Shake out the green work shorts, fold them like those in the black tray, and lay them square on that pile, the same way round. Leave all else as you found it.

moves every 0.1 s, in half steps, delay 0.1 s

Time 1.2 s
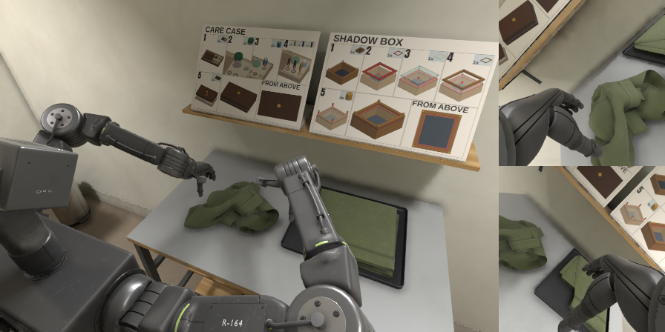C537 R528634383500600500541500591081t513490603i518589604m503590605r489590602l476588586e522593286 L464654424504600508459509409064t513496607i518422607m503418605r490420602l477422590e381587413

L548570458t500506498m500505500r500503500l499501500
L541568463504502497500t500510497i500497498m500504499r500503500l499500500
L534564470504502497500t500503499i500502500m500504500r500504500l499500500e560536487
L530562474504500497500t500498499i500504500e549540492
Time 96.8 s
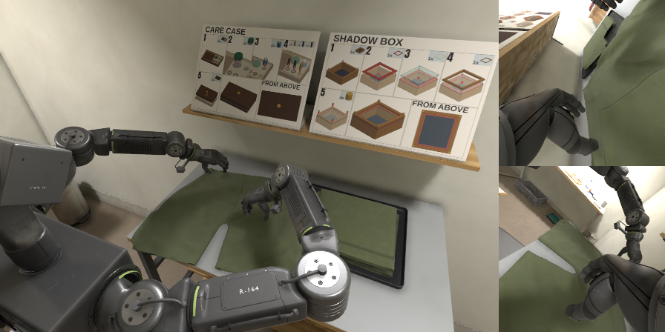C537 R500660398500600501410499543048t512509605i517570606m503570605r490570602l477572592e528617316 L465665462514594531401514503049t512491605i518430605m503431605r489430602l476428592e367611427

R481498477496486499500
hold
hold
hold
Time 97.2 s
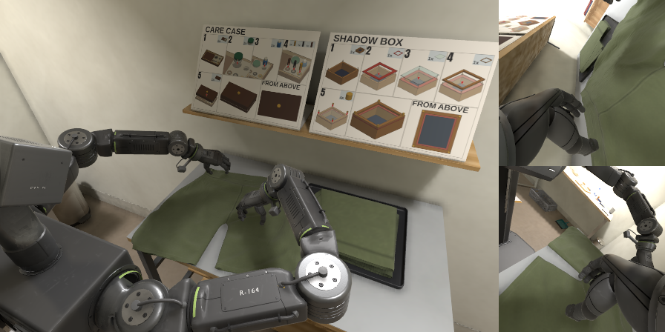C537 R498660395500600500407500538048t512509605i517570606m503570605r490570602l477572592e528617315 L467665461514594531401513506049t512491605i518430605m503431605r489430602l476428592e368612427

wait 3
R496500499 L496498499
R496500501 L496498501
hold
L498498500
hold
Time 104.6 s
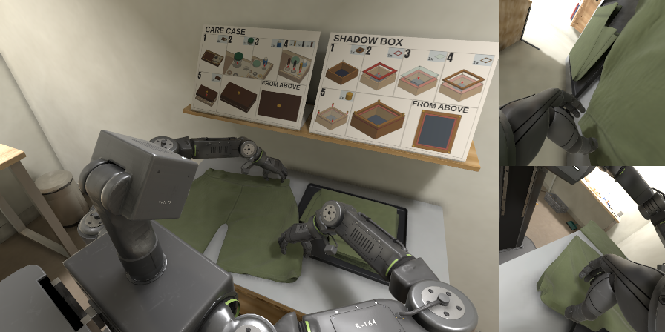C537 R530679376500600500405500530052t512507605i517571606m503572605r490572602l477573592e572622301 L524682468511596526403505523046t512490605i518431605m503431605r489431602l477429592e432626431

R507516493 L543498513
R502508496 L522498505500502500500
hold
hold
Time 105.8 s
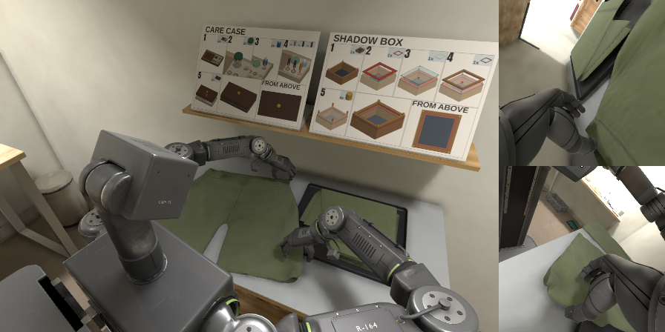C537 R531681375500600500405500530052t512507605i517571606m503572605r490572602l477573592e573623301 L530682470511596525403505524046t512490605i518431605m503431605r489431602l477429592e440628429

hold
R499504492t501501500i500499500m500499500r500499500l500500499 L502504498r500501500l500501500
R498512488t501507500i500498500m500498500r500497500l500498499 L508508499t500498500i500503500m500502500r500502500
R496520481t500501500i500499500r500498500l500501499 L512516498t501492499i500504500l500502500
R496526481t500507500i500497500m500497500r500496500l500497499 L514520498t500498500i500502500m500502500r500502500l500500499
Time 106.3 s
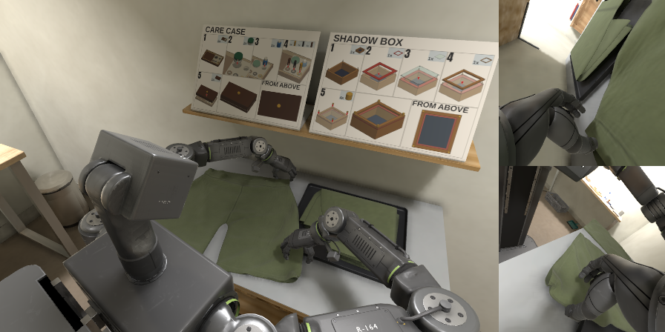C537 R530682374500600500405500530047t513511605i517570606m503571605r490570602l477571592e573624300 L531683470511596525403505524042t513487604i518434605m503433605r489433602l477430592e442629428

R496530481t501521496i500488499m500493499 L514524498t500494500i500504500m500503500r500502500l500503500
R496532485t500502500i500496500m500496500r500497500 L512526498t501486498i500508499m500506499r500502500
R495534489t500505499i500496499m500496500r500498500l500499500 L508530497t500498500i500501500m500501500
R497534494t499490501i500503500m500500501e499512506 L502528498t500504500m501500500
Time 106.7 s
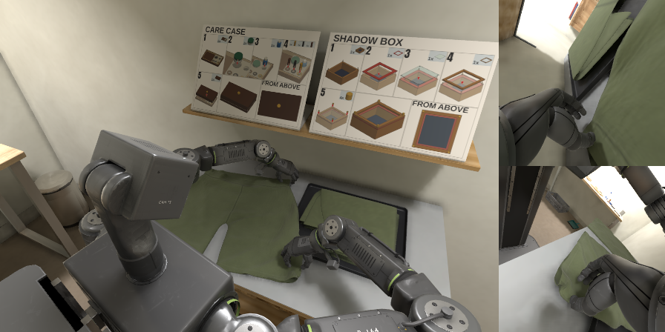C537 R530688372500600500405500530033t513519604i517563605m503565605r490567602l477568592e573626298 L534688470511596525403505524027t513477604i518439605m503437605r489435602l477433592e446633426

R498530498e499508508 L500528498m500499500
R498524498m500501500 L498524498
R498516498i500501500
L496508498
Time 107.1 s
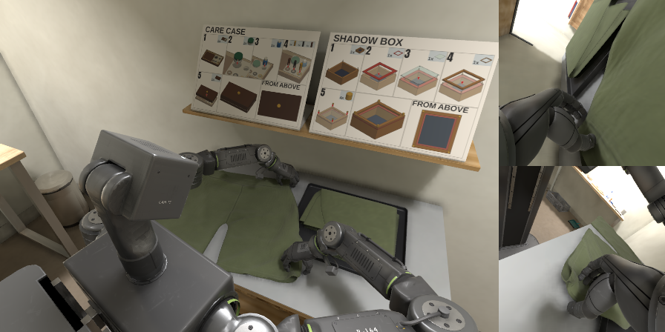C537 R530692371500600501405500530039t512513604i517565605m503565605r490566602l477568592e573627299 L534691470511596525403505524036t512484604i518436605m503436605r489435602l477433592e448635425

Lt500502501
Ri501502500 Lt501503501
hold
Rm501502501 Lt502503501
Rt501503500i500499501m500500501r500495500l500495500 Lt501499500i500501500r500505500l500504500
R498506500t501514498i500494500m500497500r500494500l500494500 Lt502488498i500506499m500503499r500506500l500506500
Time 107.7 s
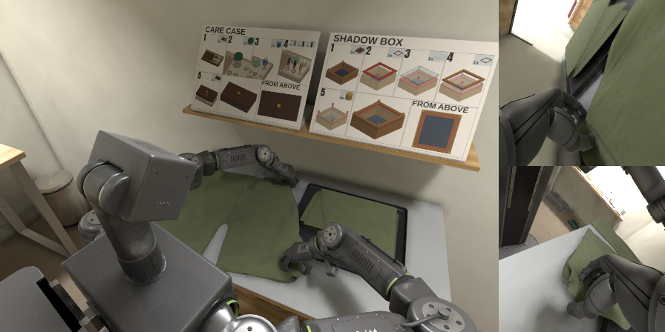C537 R530692371499600501405499531040t512513604i517565605m503565605r490566602l477568592e573628299 L534691470511596526403504524036t511484604i518436605m503436605r489435602l477433592e448635425

Rt501504500i500499500m500500501r500497500l500497500 Lt501497500i500501500m500501500r500504500l500503500
Rt501513498i500492499m500496500r500496500l500496500 Lt502487497i500506499m500504499r500503500l500504500
Rt500494501i500500501m500500501r500502500l500502500 Lt503489498i500506499r500503500
Rt500497501r500499500l500499500 Lt504480494i500511498m500506499l500503500
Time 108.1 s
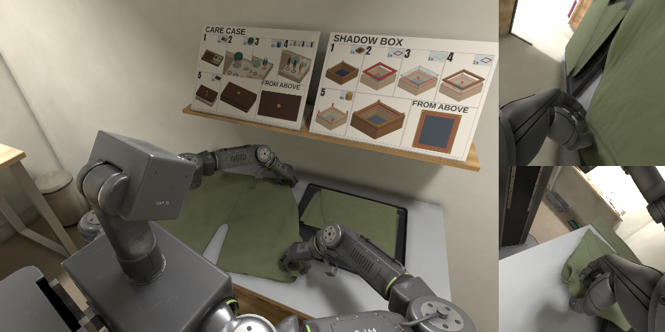C537 R529692371499600501405499530026t513523603i517561605m503563605r490561602l477562592e573628299 L534692470511596526403504524025t511477603i518441605m503439604r489441602l476439592e448636425

Rt500506499i500496500m500498500r500496500l500496500 Lt504476491i499513497m500508499r500503500l500503500
Rt501520494i500490498m500494499 Lt504478490i499513496m500509498r500503500l500504500
Rt503532487i500482495m501490498 Lt502489496i500509498m500506499r500505500l500505500
Rt503528486i500482494m501490497r500497500l500497500 Lt501496500i500506499m500503500r500505500l500505500
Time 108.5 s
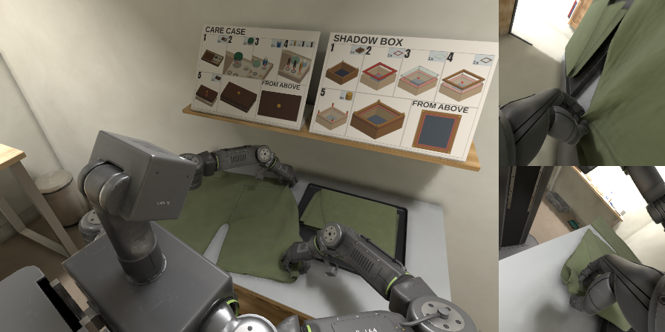C537 R530692371499600501405499530013t514532601i517557604m503559604r490557602l477559592e573628299 L534692470511596525403505524001t513461599i517448603m503447603r489445602l476443592e448636425

Rt502512495i500490497m500494499r500496500l500496500 Lt501501502i500504500m500501501r500504500
Rt501504499i500493499m500497500r500496500l500496500 Lt500502502r500503500l500503500
Rt500501501i500495500m500499501r500497500l500497500 Lt500505502i500502500r500501500l501500500
Rt500503500i499493499m500498500r500497500l500497500 Lt499510504i501499501m500500501r500498500l501498500
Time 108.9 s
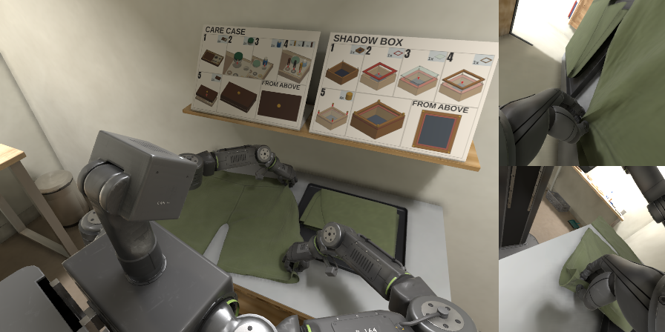C537 R530692371500600501405500531000t514541599i518552604m504554604r490553602l477555592e573627299 L534692470511596525403505524003t513463601i517449604m503447604r489449602l476448592e448636425

R500504498t501507497i499491497m500496499r500497500l500497500 Lt500512503
Rt501510496i499489497m500495499 Lt500507503i500499501m500501501r501500500l500500499
Rt503521487i500483493m500492497r500498500 Lt501498500i500501500m500501500r500504500l500504500
Ri500482493m500492497l500499500 Lt503483494i499509497m500505498
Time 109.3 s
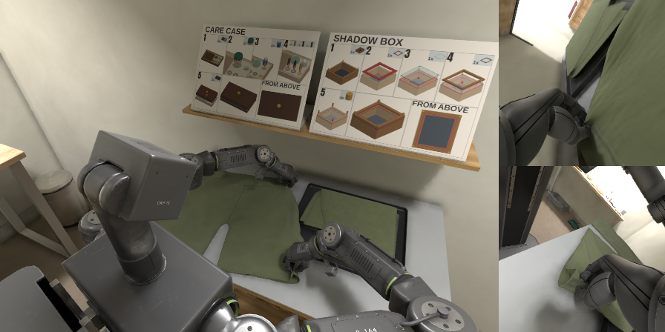C537 R530692371500600500405500530000t513540600i517552604m504552604r490551603l477552592e573627299 L534691470511596525403505524009t512469603i518448605m503448605r490448602l477447592e448636425

Rt503520488r500498500l500498500 Lt505473486i499515494m500508496r500504500l500504500
Rt503523485i498481492m500491497 Lt505473485i499516493m501509496
Rt504526481i497478490m501490496r500498500 Lt506470480i500519491m501510495r500502500
Rt505527480m501489496l500499500 L498502500t507468478i500521490m501510495
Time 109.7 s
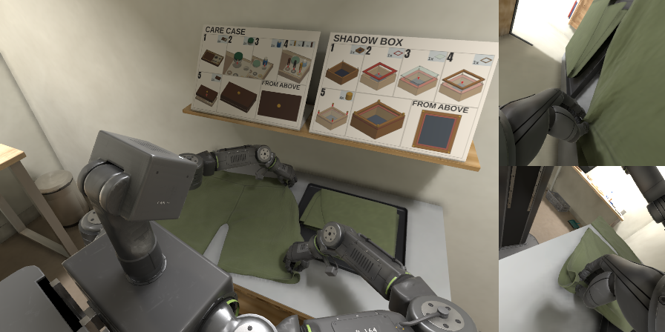C537 R530692371500600500405500531000t514542599i522549604m503551604r490549603l477550592e573627299 L534692470511596525403505524000t512463602i516450604m504450604r490453603l477451592e448636425

Rt506527479i494480490m501488495r500498499l500498500 Lt508467476i501523489m500511495l500501500
R500504500t507527480i497478490 Lm500512495r500501500
Lt507467475l500502500
Rr500498500 Lt507466475i498524488r500502500
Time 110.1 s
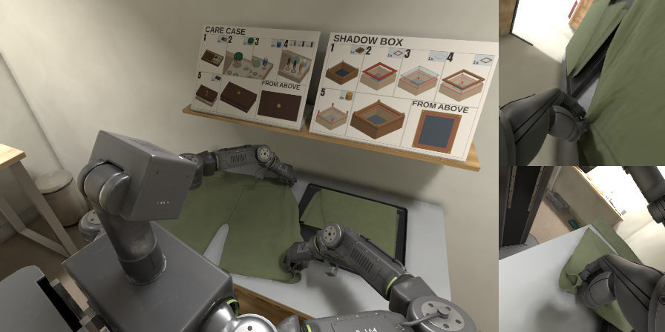C537 R530692371500600500405500530000t511543599i518550605m504551604r490547602l477548592e573627299 L534692470511596525403505524000t513462602i518450605m503450605r489454603l477453592e448636425

Rt507528479i498477489m500487495l500499500 Lm501512494
Rr500498500 Ll500501500
Li498525488m501513494
Ri498476488r500498500l500499500
Rt508529478
Lt507465474r500501500l500501500
Rm502487494
hold
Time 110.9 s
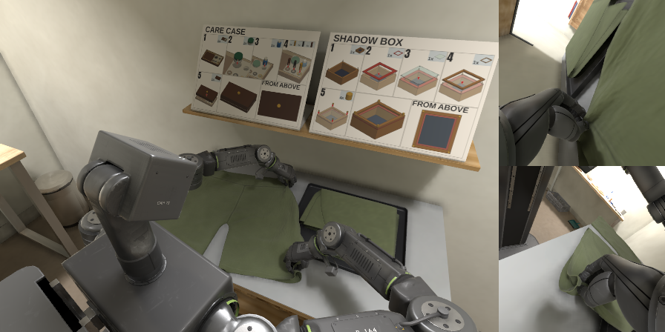C537 R530692371500600500405500530000t511543600i519549605m503551605r489546603l476546592e573627299 L534692470511596525403505524000t513462602i518450605m504451605r489455603l477454592e448636425

hold
hold
R498488498 L496494498504500501500
R498472498500502500500 L494484497506500499500
